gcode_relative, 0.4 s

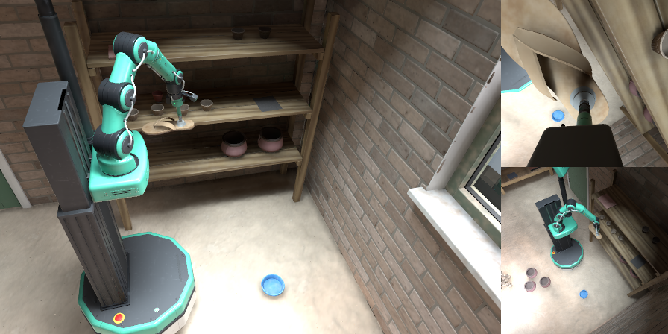R 311 377 861, 6 11 -99, 48 87 13, 0. Camera 227 -1022 1847, 23 71 -67, 96 -26 5

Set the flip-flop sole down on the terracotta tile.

G91 G1 X-0.5 Y-0.4 Z35.7
